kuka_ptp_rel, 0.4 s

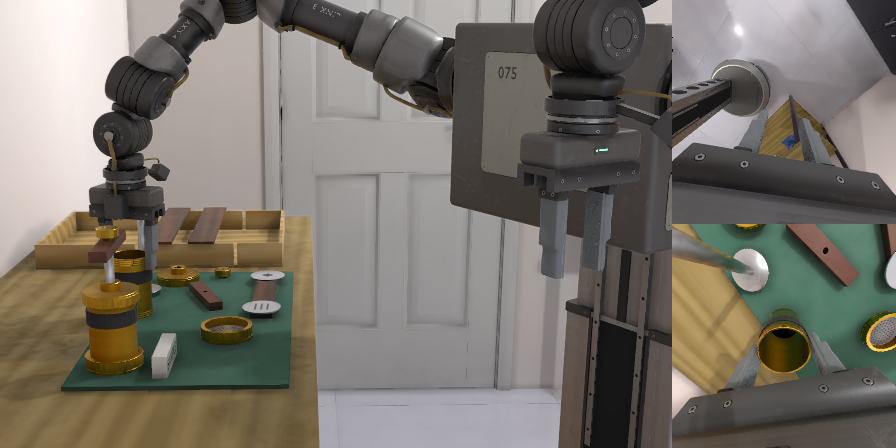R joints -52 137 8 92 -35 25 -89, 502 -533 100, 0 0 -100, -65 76 0, 64. L joints 138 42 -118 139 -68 27 92, 371 270 265, 0 0 -100, 100 -3 0, 43. Torso joints 769. Base. Camera 1001 803 483, -55 -81 -23, -83 56 0

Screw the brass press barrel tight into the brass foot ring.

R: PTP_REL {A1 4.32, A2 0.94, A3 -1.26, A4 2.52, A5 -1.26, A6 1.19, A7 -10.64}
R: GRIP(51.7)
L: PTP_REL {A1 0.21, A2 0.29, A3 0.00, A4 0.16, A5 -0.08, A6 0.12, A7 -0.10}
